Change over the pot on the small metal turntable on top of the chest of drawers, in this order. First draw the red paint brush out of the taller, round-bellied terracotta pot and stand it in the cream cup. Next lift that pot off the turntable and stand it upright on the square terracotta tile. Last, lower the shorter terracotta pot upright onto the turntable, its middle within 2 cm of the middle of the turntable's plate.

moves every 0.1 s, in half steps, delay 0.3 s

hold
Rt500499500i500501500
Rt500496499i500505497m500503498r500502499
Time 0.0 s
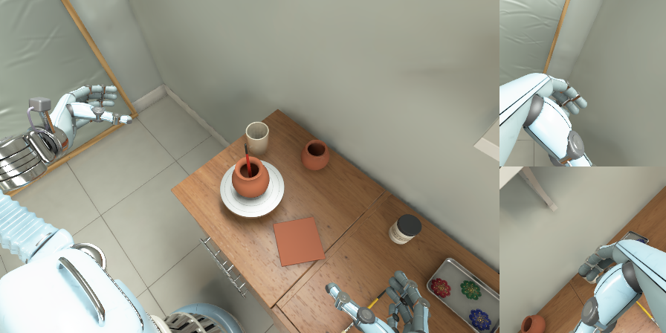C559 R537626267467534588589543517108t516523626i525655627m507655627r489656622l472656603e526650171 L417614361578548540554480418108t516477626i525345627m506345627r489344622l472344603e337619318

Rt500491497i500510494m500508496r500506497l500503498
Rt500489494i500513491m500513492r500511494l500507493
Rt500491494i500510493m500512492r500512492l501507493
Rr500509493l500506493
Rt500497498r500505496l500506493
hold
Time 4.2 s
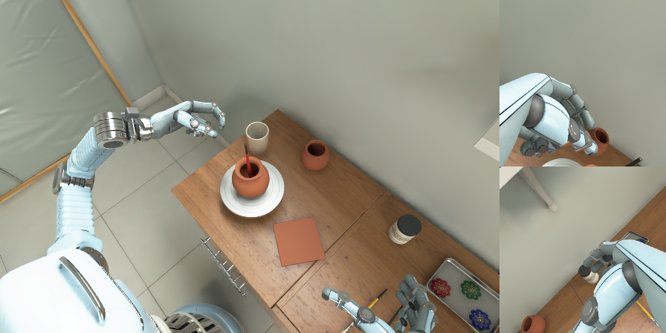C559 R537626267467534588589543517108t516510620i525670618m507670618r488671613l472667591e526650171 L467647366582533453456482412021t516429628i525392627m507392627r491437572l480439563e358676349

L505520493504506480500
L503512495501504486500
L502506496501502492500
hold
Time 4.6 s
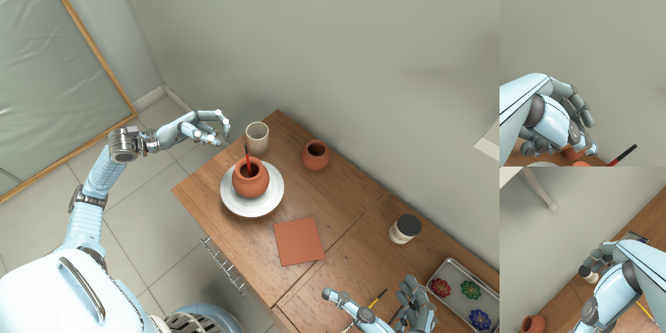C559 R537626267467534588589543517108t516510620i525670618m507670618r488671613l472667591e526650171 L469651364583518447446496416021t516430628i526392627m507392627r491437572l480439563e360696341

hold
L502500499
L514506488
L528510478498502501500
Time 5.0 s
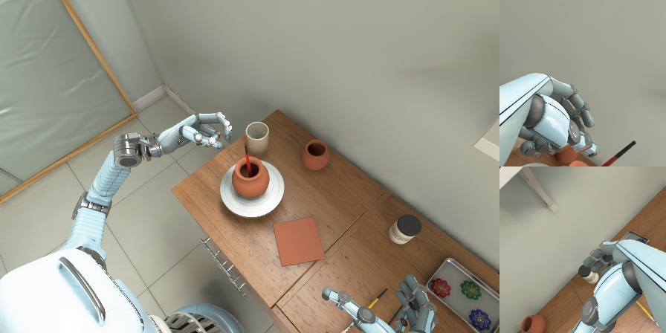C559 R537626267467534588589543517108t516510620i525670618m507670618r488671613l472667591e526650171 L469653364583514446445500416021t516430628i526392627m507392627r491437572l480439563e361702338

L540512473
L546514468
L543514468
L536512474
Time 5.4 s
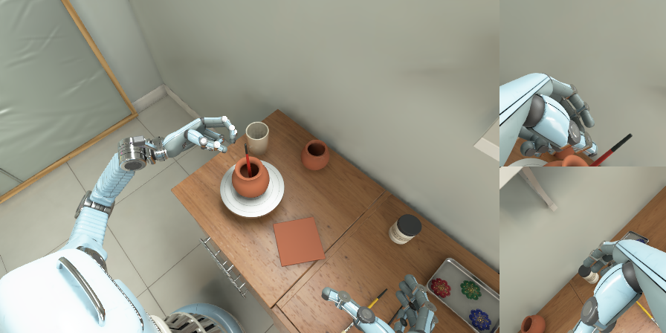C559 R537626267467534588589543517108t516510620i525670618m507670618r488671613l472667591e526650171 L473654361583514445445499417021t516430628i526392627m507392627r491437572l480439563e363703339

L527510482
L518506487
L508502493
L502500499
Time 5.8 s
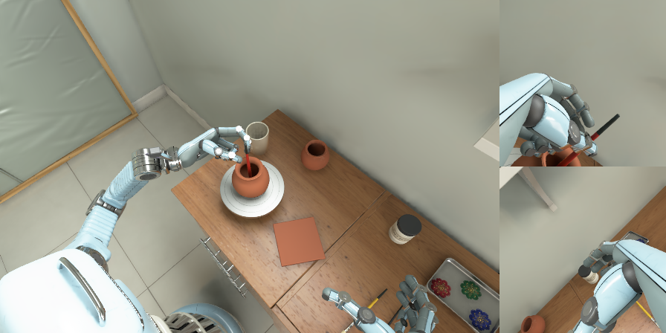C559 R537626267467534588589543516108t516510620i525670618m507670618r488671613l472667591e526650171 L483657354582514445445499417021t516430628i526392627m507392627r491437572l480439563e370705340

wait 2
Lt500496498i500505500m500505500
Lt500495498
Li500505500m500505500
Lt500493499i500505500m500505500
